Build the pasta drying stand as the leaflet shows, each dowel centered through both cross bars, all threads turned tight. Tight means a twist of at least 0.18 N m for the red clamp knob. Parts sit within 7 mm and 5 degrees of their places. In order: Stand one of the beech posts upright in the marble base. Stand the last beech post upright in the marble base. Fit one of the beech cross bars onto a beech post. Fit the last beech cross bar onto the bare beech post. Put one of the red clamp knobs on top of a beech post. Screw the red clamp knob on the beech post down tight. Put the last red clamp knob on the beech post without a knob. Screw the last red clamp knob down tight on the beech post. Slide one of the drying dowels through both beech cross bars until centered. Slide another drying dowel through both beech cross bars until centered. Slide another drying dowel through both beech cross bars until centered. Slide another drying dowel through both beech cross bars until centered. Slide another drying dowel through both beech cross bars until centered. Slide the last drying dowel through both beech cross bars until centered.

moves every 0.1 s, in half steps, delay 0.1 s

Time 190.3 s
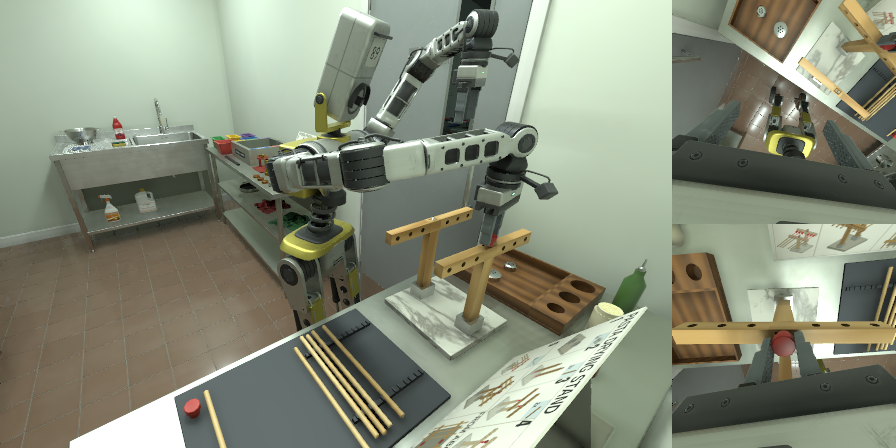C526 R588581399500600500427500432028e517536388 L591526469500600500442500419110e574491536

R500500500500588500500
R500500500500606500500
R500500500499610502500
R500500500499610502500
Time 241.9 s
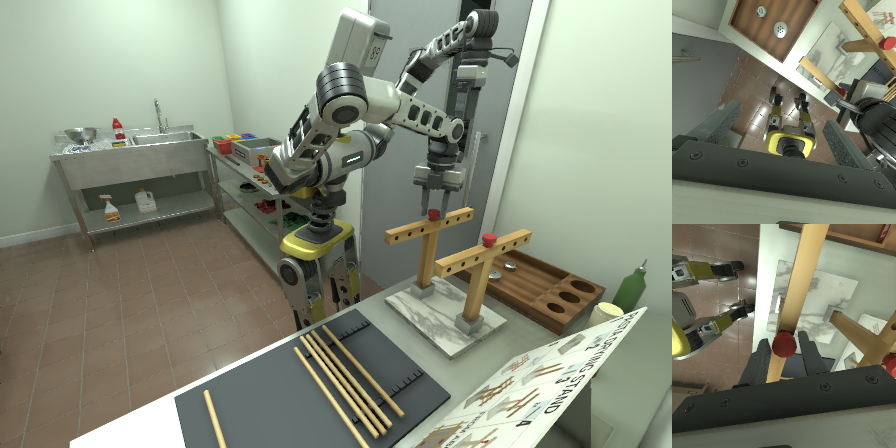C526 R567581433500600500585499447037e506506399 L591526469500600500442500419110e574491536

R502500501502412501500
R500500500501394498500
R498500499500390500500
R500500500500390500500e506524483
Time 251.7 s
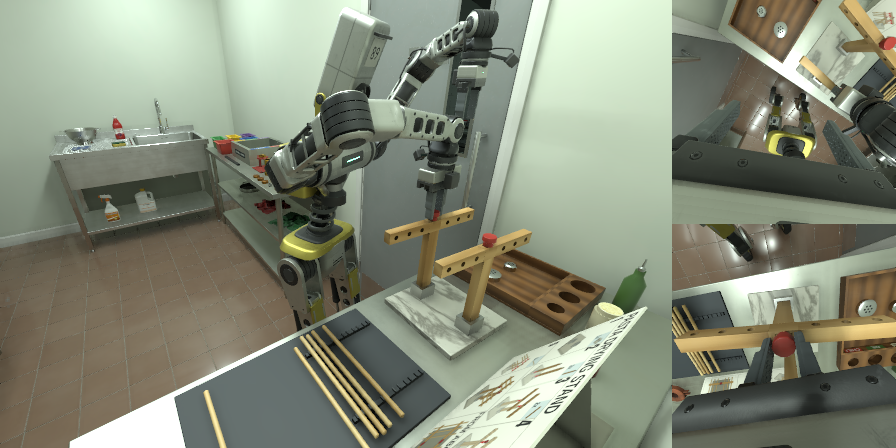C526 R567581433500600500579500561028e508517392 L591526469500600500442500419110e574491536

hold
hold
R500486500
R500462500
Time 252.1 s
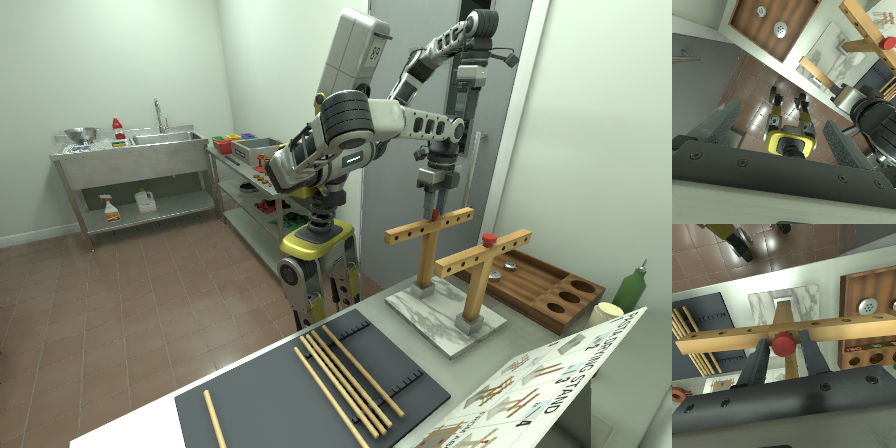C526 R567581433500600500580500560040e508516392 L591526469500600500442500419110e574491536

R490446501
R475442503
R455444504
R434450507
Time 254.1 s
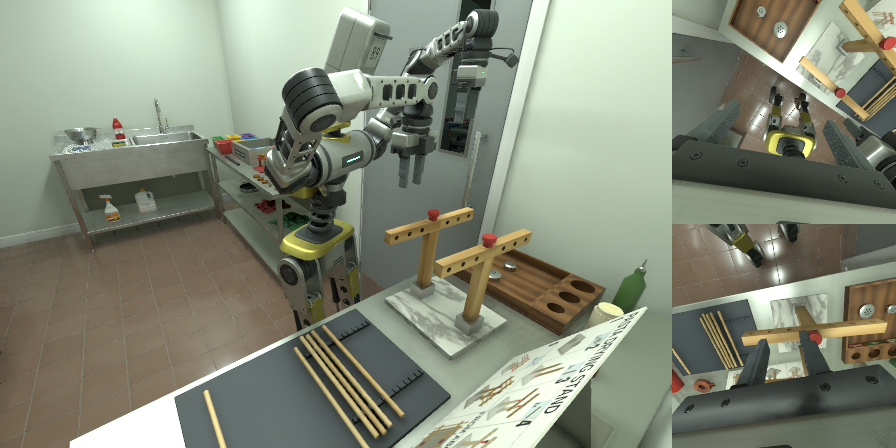C526 R550561435500600500580500560040e493509390 L591526469500600500442500419110e574491536

B485500505
B474500508
B464500512
B455499515
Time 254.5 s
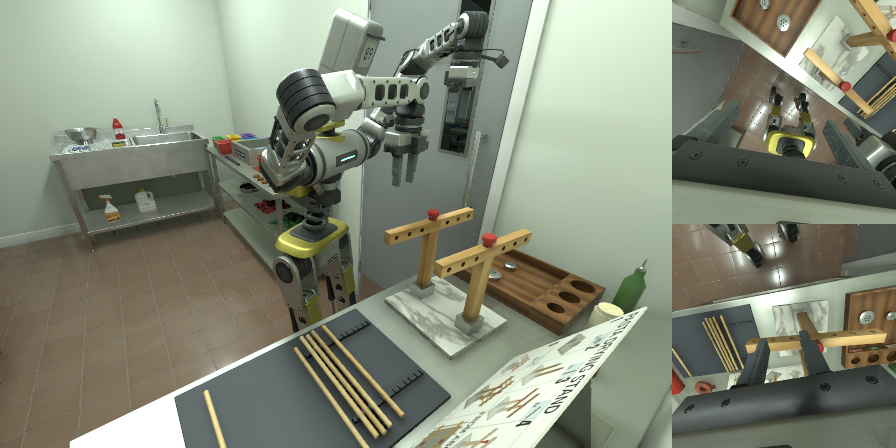C526 R545561441500600500579500561040e490509394 L585526475500600500443500418110e569491541

B448499517
B442499519
B437499521
B435499522
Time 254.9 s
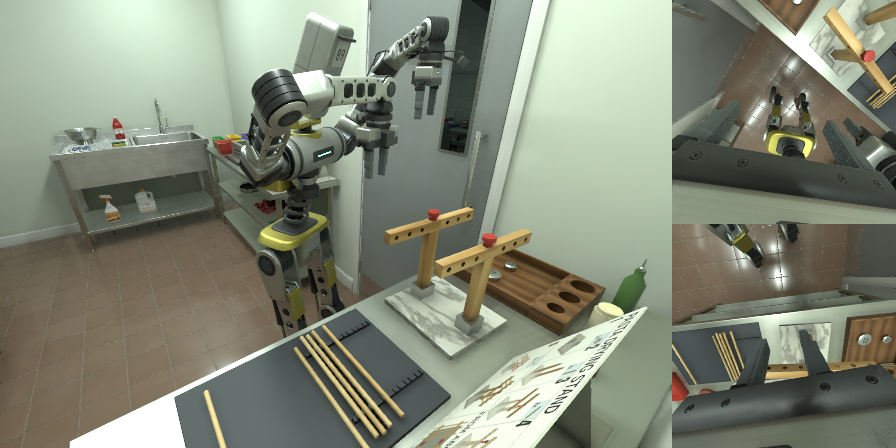C526 R528561457500600500575500566040e477509406 L566526494500600500448500415110e548491557

L499500502 B434499522
B435498522
B438498521
B442499520
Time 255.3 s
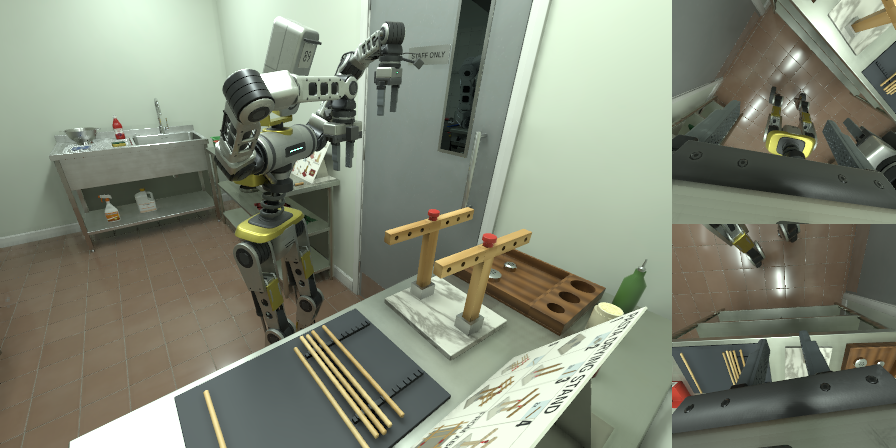C526 R509561474500600500571500570040e459508421 L545526513500600500453500412110e519491577

B448499518
B455499515
L502500497 B464500512
B473500509
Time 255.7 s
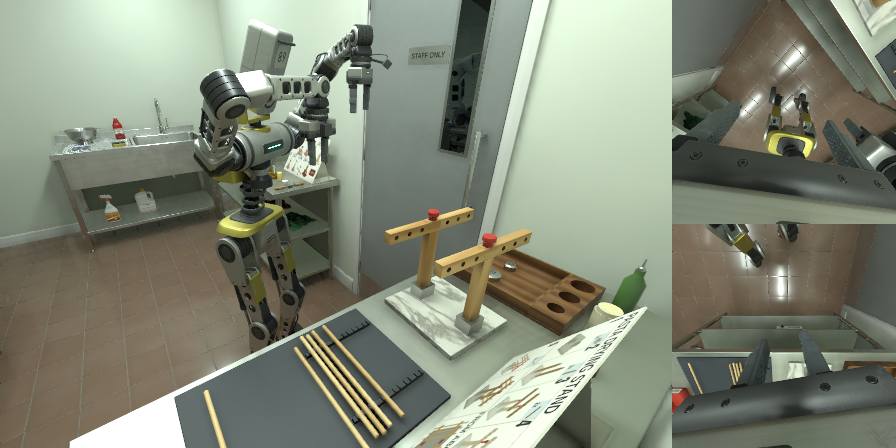C526 R488561489501600500567500574040e443508433 L522526530500600500459500409110e495491592

B483500506
hold
hold
hold
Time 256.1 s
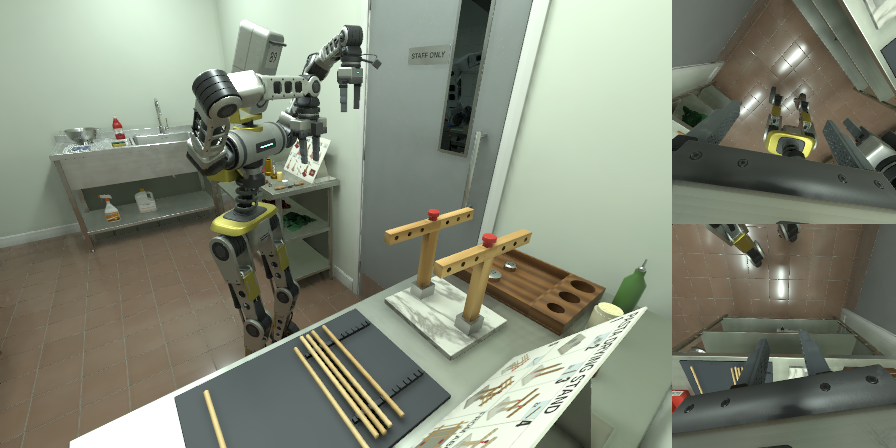C526 R483561492501600500566500575040e438508437 L516526534500600500460500408110e486491596

hold
hold
R502512482497484498500
R507530459492466497483
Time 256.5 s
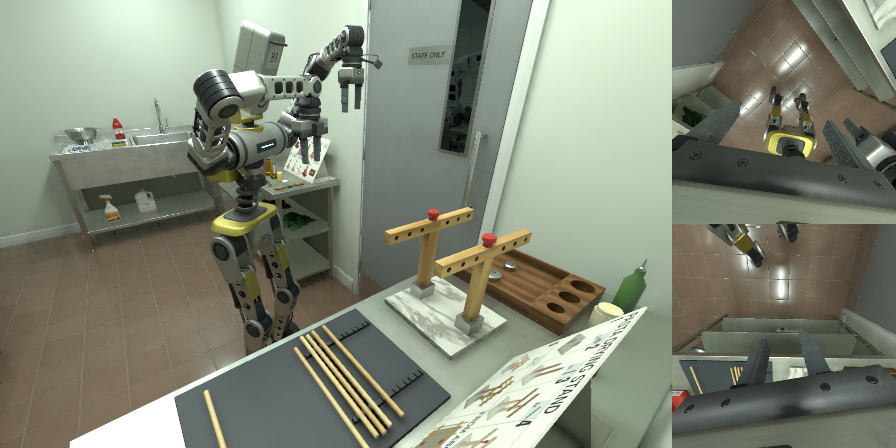C526 R484561492500600500566500575040e438509436 L517526533500600500460500408110e487491596

R510546437489450495500
R512554422486438496500
R511558417483432496500
R512560415481430497500
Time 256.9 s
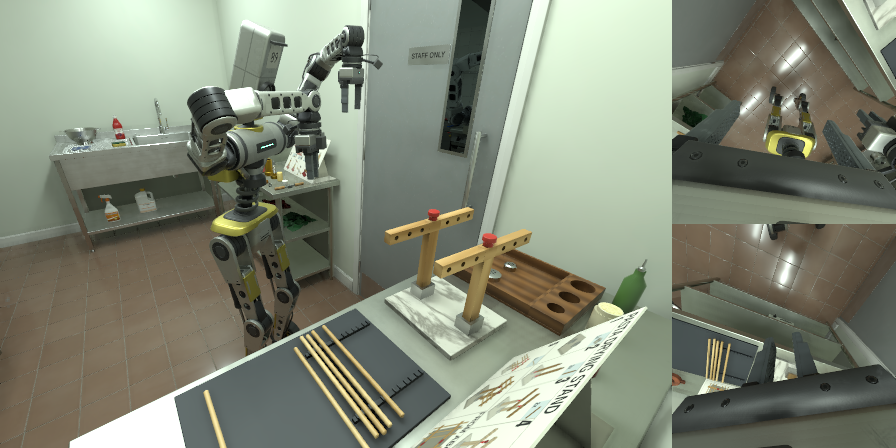C526 R486571477506599492529506595023e436516429 L517526533500600500460500408110e487491596

R512560415479430499500e471542464
R514560416478430500500e470538469
R514560416476430504500e472542470
R511558417475430505500e470540473
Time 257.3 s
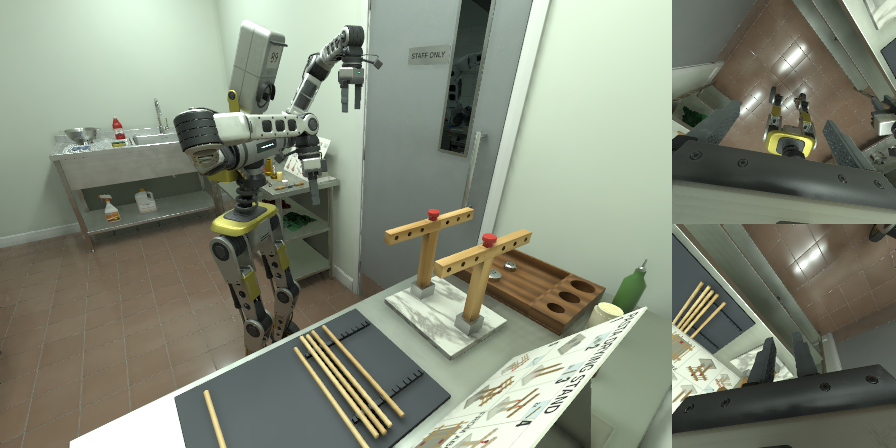C526 R489585458513597481477522595023e430526420 L517526533500600500460500408110e487491596

R511558417476432508500e467536477
R513558418475432510500e470534480
R513558418472432510500e470530483
R511558417471434512500
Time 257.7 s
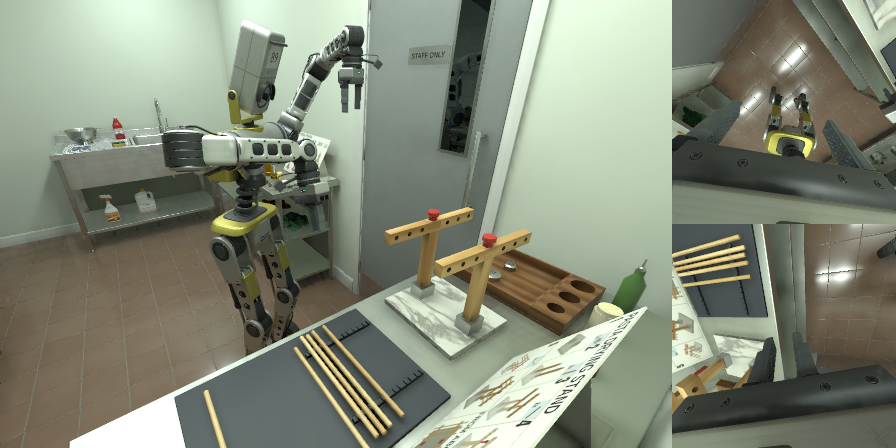C526 R492598439520594471432535565023e423535415 L517526533500600500460500408110e487491596

R511558417470436514500
R511558417469436515500
R512558419468436517500
R512558419466438519500e488534492
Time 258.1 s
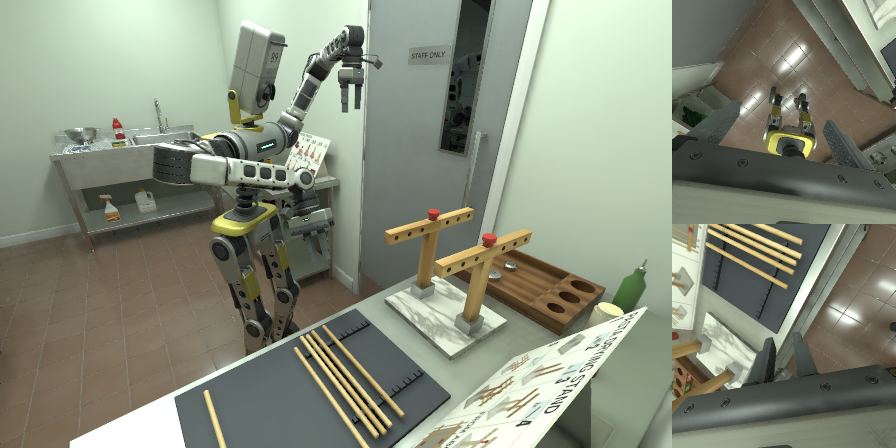C526 R494611421527588461408535516023e418541412 L517526533500600500460500408110e487491596

R512558419465440520500e488540492
R509556420464442522500e492536495
R509552427466446523500e495528497
R508546436468452520500e501530498
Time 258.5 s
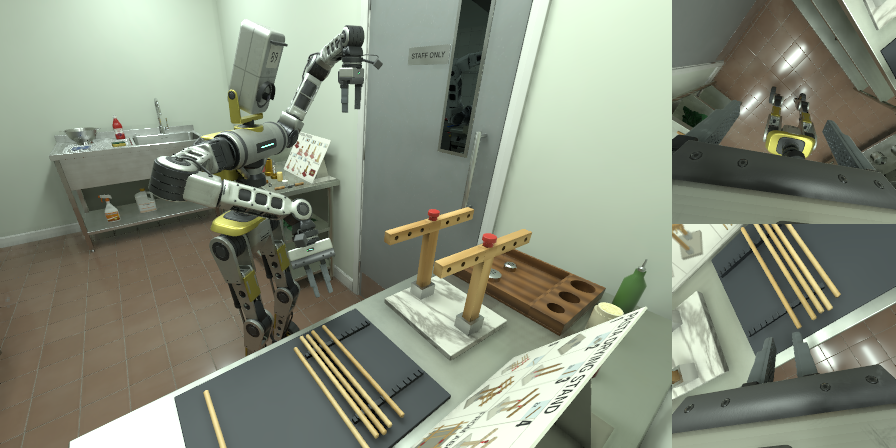C526 R496622405532582453406520471023e416549411 L517526533500600500460500408110e487491596

R507534452476466515500e497524498
R503522469485478509500e498514499
R501510487492488505500e500506500
R500502496e500498500
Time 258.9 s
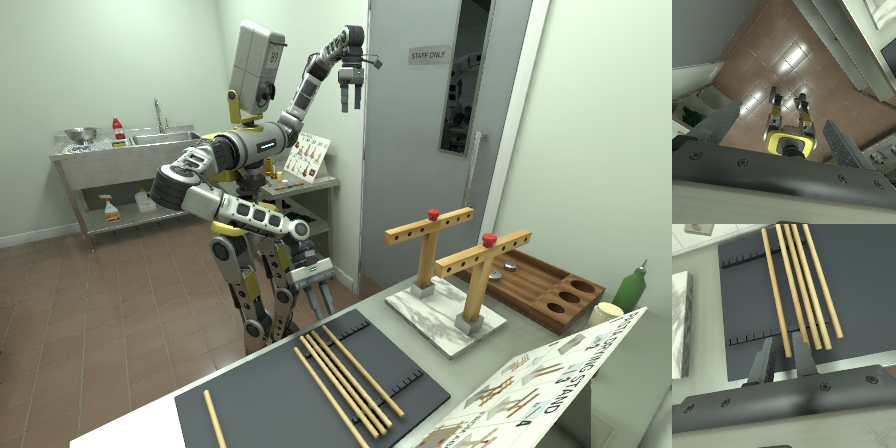C526 R498631394536577447417500444023e416554411 L517526533500600500460500408110e487491596

hold
hold
R504520500
R507540500
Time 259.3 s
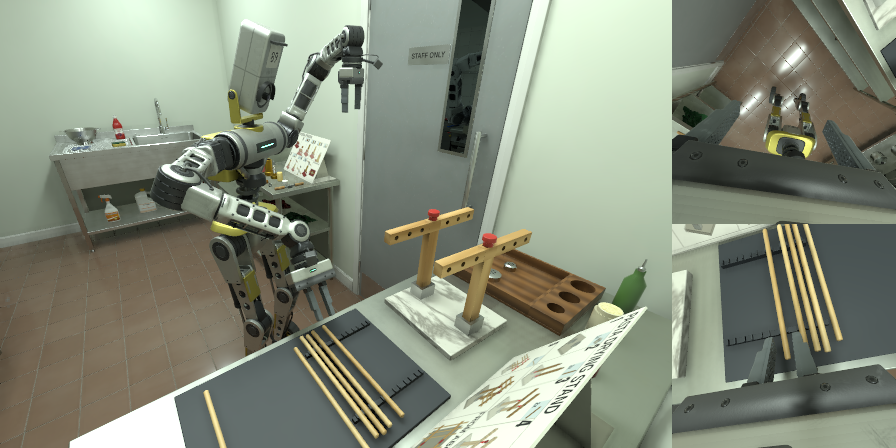C526 R498631393536577447418500443023e416554411 L517526533500600500460500408110e487491596

R504546500
R500540500
R500530500
R500522500
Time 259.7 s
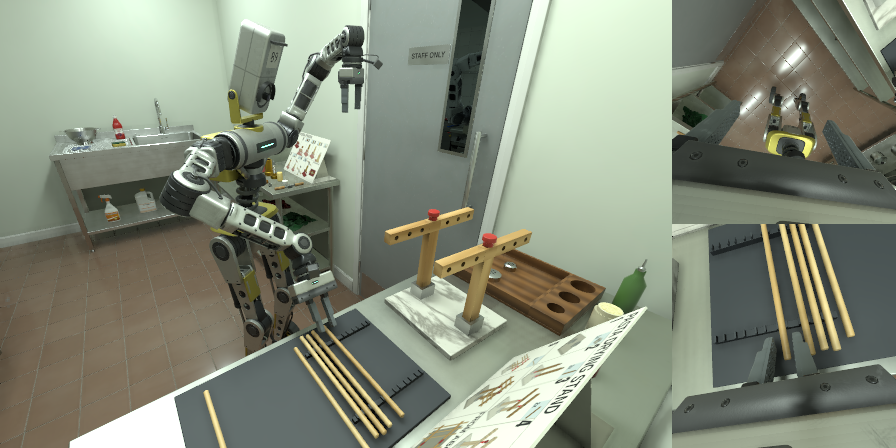C526 R499641394536577447418500443023e420557411 L517526533500600500460500408110e487491596

R500512500
R500504500
hold
R500500500500500500477
hold
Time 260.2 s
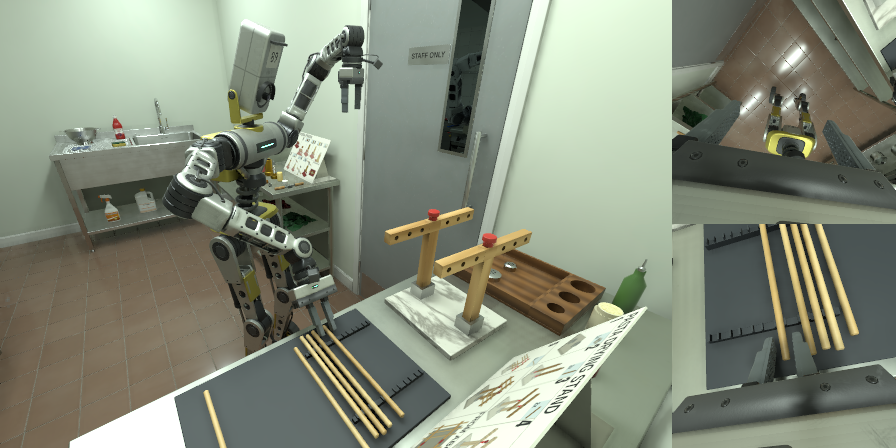C526 R499643393536577447418500443023e421559412 L517526533500600500460500408110e487491596

hold
hold
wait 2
R501474503
R501450506501500498500
